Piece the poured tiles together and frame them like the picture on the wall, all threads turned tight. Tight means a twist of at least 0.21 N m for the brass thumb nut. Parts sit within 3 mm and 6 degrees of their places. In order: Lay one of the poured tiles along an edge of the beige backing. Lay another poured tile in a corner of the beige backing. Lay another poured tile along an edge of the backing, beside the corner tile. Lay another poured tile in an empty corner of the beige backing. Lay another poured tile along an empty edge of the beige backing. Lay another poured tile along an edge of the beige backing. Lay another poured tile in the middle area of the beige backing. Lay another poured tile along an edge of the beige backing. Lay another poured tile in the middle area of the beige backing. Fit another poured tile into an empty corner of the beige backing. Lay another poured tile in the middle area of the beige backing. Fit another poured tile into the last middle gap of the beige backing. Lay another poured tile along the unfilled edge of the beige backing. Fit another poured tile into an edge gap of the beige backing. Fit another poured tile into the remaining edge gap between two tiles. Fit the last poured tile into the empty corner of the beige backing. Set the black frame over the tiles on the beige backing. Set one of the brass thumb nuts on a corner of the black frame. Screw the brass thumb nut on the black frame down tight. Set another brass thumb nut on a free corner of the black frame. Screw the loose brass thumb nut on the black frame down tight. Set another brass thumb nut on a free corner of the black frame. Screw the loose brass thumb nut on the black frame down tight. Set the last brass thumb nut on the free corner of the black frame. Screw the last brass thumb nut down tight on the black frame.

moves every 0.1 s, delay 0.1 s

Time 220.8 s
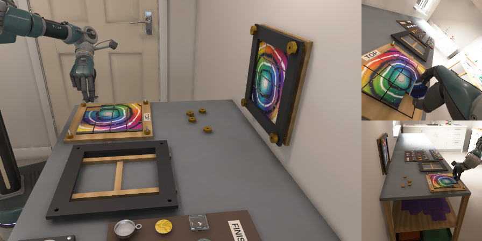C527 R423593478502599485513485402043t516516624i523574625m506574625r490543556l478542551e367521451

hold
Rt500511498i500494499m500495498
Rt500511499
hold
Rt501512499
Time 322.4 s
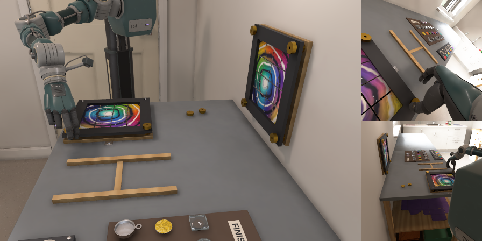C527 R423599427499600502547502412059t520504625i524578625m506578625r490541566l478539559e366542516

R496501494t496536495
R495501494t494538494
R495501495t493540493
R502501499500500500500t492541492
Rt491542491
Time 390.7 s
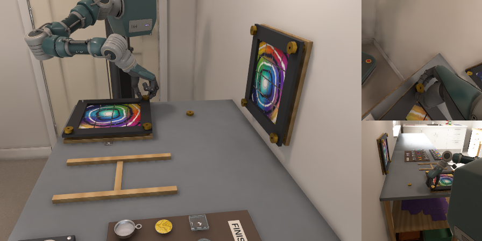C527 R468600500499600500588501547021t515532624i524568625m506567625r490540564l479539557e372554516

Rt502520492i499490497m500490496l500500498
Rt502522492i499489497m499489496r500500497l500500498
Rt502523491l500500498
Rt503526489i498487496m500487495r500501497l500501498
Rt504530487i498485496m500486495l500501498
R500499502500504499500r500501498
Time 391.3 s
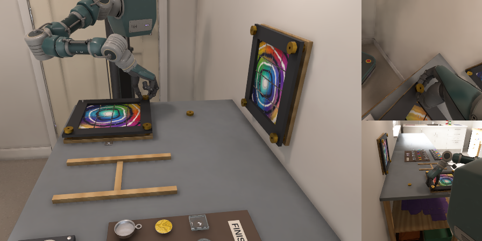C527 R468600500499600500588501547019t515532624i524567625m506566625r490540558l479540553e373554516

R500499503500508499500r500501498l500501499
R500499503500511500500l500501499
R500499503500512500500
R500499502500513500500t506530487r499502499
R500499502500513500500
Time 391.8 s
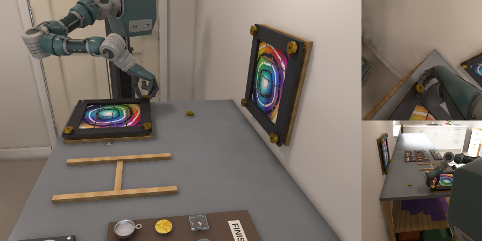C527 R468600501500600500594500533019t513532624i525566625m506566625r490541556l478542551e370553517

R500499502500513500500
R501499502500513500500
R501499502500513500500t506526490i497489496m500489495
R500499502500512500500t506528488i497488496m500488495
R500499502500512500500t506530487i497487496m500487494
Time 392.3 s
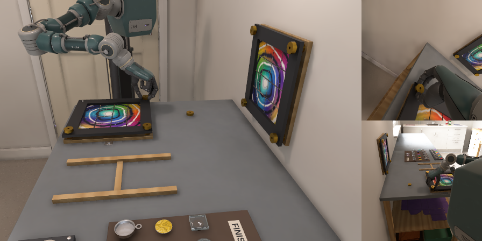C527 R467600501500600500599500511019t514532624i524566625m506566625r490543556l478542551e366551518

R501499502500513500500t505526490i498488497m500489496
R501499502499513500500t505522492i498490497m500491496
R501499502499512500500t505525490i498489496m500489495
R500499502500512500500t505528488i498487496m500488495
R500499502500513500500t505530487i498486496m500487495
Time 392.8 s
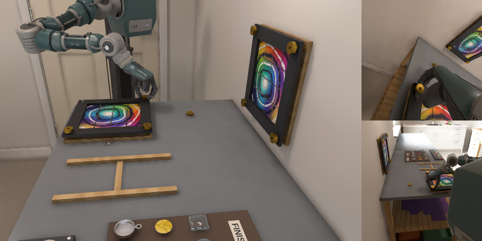C527 R467600501500600500599500490019t515532624i524567625m506566625r490543556l478542551e364549519

R501499502500513499500
R501499503500512499500
R501499502500512500500
R501499502500512500500
R501499502500509500500
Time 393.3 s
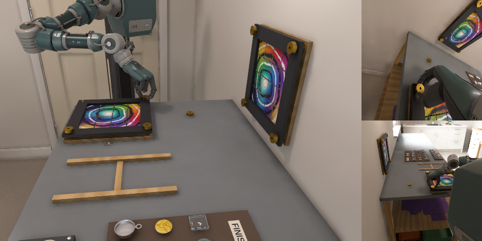C527 R467600501500600500595500468019t514532624i524567625m506566625r490543556l478542551e363549520

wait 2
Rt506527489i498487496m500488495
Rt503513496i499494498m500494498
Rt500499500i500501500m500501500
hold
Rt500499500i500502500m500502500
R500499502t500499500i500502500m500502500
Rt500497500i500504500m500504500
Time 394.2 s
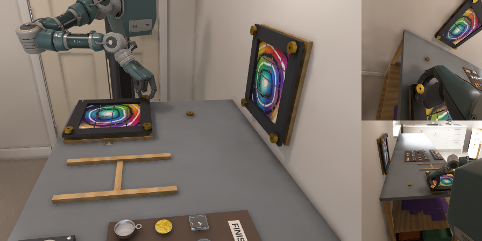C527 R468600501500600500593500463024t514529624i524568625m506568625r490543556l478542551e363550520

Rt501491500i500505500m500506500r500498504l500498504
Rt501492500i500503500r500499504l500499503
Rt501495500m500501500r500498507l501498506
Re499495499
R500500501499489500500r500500504l500500503
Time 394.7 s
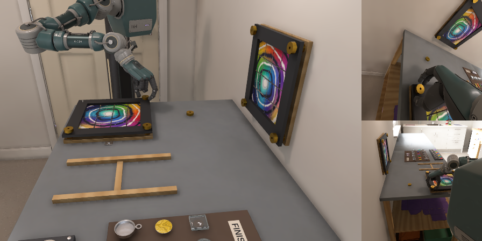C527 R468600502500600500593500463037t515521624i524573625m506574625r490541560l478540555e363550520

R500500501499472501500r500500502l500500502
R500500501500460501500r500500502
R501499501500456500500
R501499501500454500500l501500501
R500499501500450500500r500500501
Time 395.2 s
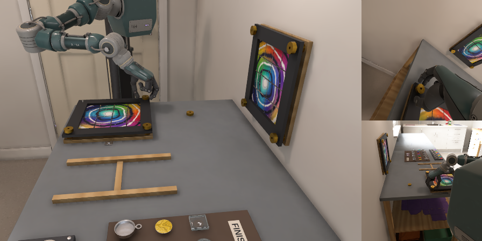C527 R467600501499600500600501509037t515521624i524573625m506573625r490541565l478539559e365549518

R500499502500447500500
R501498501500459500500
R502498500500479500500
R501498499
hold
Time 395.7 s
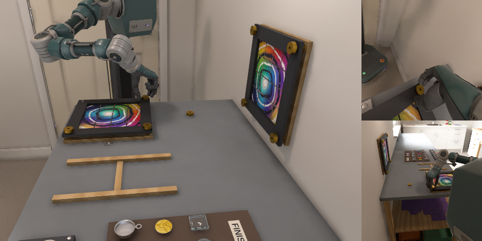C527 R468600501500600501570499571037t515521624i524573625m506573625r490541566l479539560e379556513

hold
hold
R500501501499501500500m500499500
R500501500t500504500i499496500m500495500
hold
R500500501t500504500i500496500m500495500
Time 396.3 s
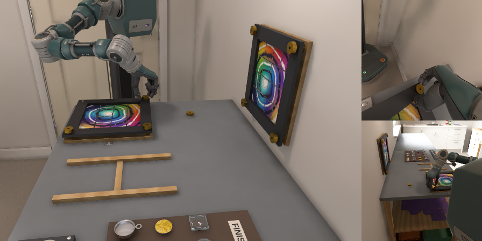C527 R468600501500600500571500571035t515522624i524572625m506571625r490541566l479539560e379556513

Rt500504500i500496500m500495500
Ri500496500m500495500
Rt500503500i500496500m501500500
Rt500504500i500501500
Rm500501499
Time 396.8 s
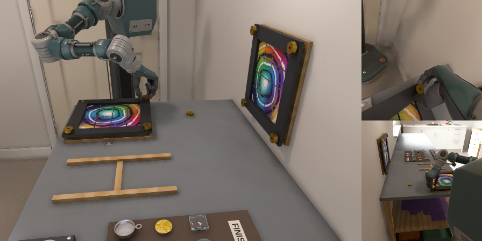C527 R468600501500600500571500571024t515528624i524567626m506567626r490541566l479539560e379556513

Rt500499500i500498500m500498500
Rt501510497i499491498m499492497r500500499l500500499
Rt502522492i498486496m499486495r500500497l500500497
Rt503530487i498483494m499483493l501500497
Rt503529488m500485494r500500497
Rr500500497l501501498
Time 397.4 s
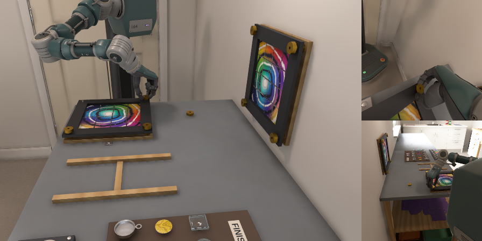C527 R468600501500600500571500571019t515531623i524566625m505565625r490541563l479539557e379556513

Ri497484495l500500498
Rr500500497l500500498
Rl500500498
Rr500501497l500501498
hold
Rr500501498l500501498
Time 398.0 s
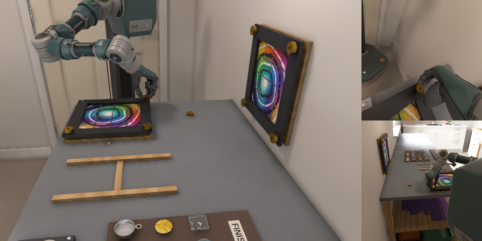C527 R468600501500600500571500571019t515531623i524565625m506565625r490541558l478540553e379556513

R500499501500504501500e496495500
R499499501500511500500r500501498
R499499501500517500500
R499499501500520500500
R500499501499520500500
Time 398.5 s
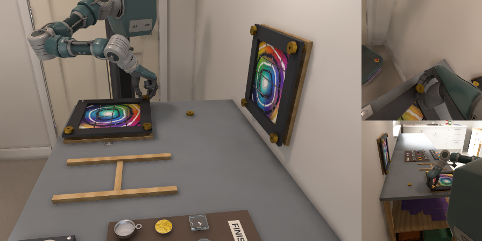C527 R468600501500600500581500558019t513532623i525565625m506565625r490542556l478541551e376554514

R499499502499520500500
R499499502500520499500
R499499501500520499500
R500498502500520500500t507528488m499484493r500501500l500501499
R500498502500520500500
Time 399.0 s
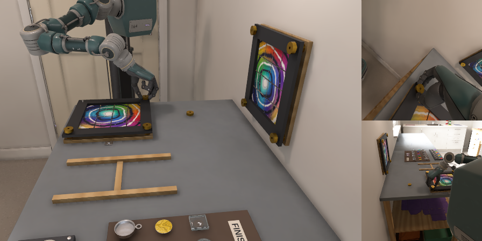C527 R468600501500600500596500528019t513532623i525565625m506566625r490542556l478541551e368550517

R500499502500521500500
R500499502499520500500
R500498502499520500500
R500499502500520500500
R499499503500520500500
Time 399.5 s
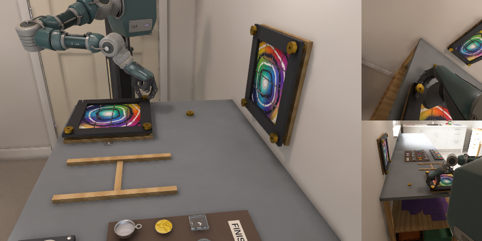C527 R468600501500600500600500493019t515532623i525565625m506565625r490543556l478542550e364547519

R499499503500520500500
R500499503500520500500i497483494
R500499503500520500500
R500499503500520500500
R500499503500520500500
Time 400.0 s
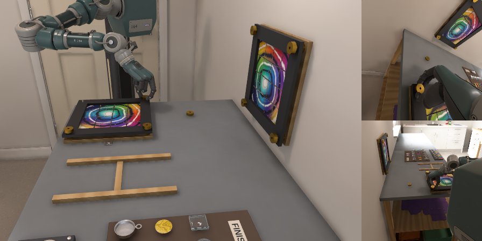C527 R467600501500600500591500459018t515532623i525566625m506565625r490543556l478542550e363548519

R500499503500516500500
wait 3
Rt502514495i498491497m500492497
Rt500499500i500499500m500499500
Ri500501500m500501500
Rt500499500i500502500m500501500
R500499502t501499500i500502500m500501500
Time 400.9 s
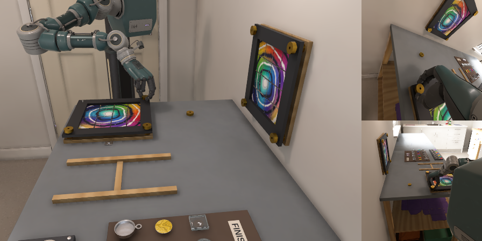C527 R468600502500600500583500444023t514530624i525567626m506567626r490543556l478542550e364550519

Rt500498500i500502500m500502500
Rt500492500i499506499m500506499r500498503l500499503
Rt500492501i499504500m501507499r500497504
Ri499502500m501504500r500498506l501498506
Rm501500500l501499503
R500500501500491501500m500498500
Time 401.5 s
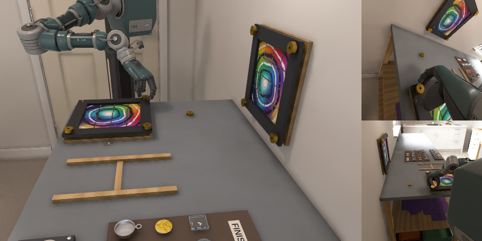C527 R467600502500600500583500444037t515522624i524573625m506575625r490540561l478540555e364550519

R500500502500474501500r500500502l501499503e494485499
R500500501500461501500r500500502
R500498500500457500500r500500502
R500499501500456499500r500500502l500500502
R501499501500454499500
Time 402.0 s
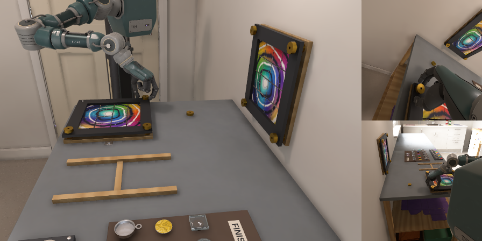C527 R467600502499600500600501493037t515521624i524573625m506573625r490540565l479539559e364546518

R501500501500452500500
R501499502500450500500
R500499502500452500500
R501498500500468500500
R501497498
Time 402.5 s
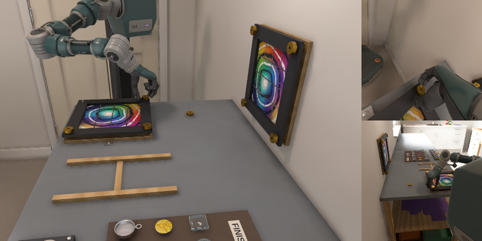C527 R468600502500600500574500567037t515521624i524573625m506573625r490540566l479539560e375553514

R500498498
hold
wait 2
Rt500502500i500499500
R501501501499499500500t501507499i499497500m500497500r500500499l500500499
Rt500502500i500498500m500498500r500500501l500500499
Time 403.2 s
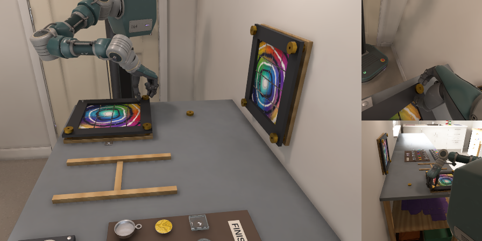C527 R468600500500600500571500570035t515522624i524572625m506573625r490540566l479539560e379554512

Rt500504500i500495500m500495500l500501500
Rt500503500i500495500m500495500r500500501l500500501
Ri500495500
Rt500504500i500500499m500495500
Ri500501499m500501500
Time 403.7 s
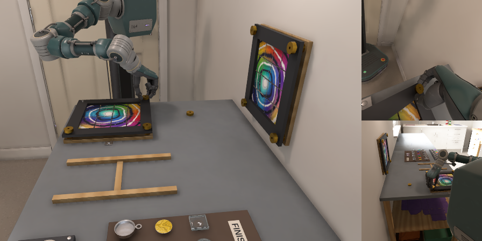C527 R468600501500600499570501571024t515528624i524568626m506566625r490540566l479539560e379554512

Rt500503500i500501500m500501500
Rt500506498i499495499m500495498r500500499l500500499
Rt502517494i498488497m500488496r500500497l501500497
Rt503524491i498484496m499484494
Rt502519493i498488497m499488495r500500497l501501497
Rr500500497l501500497
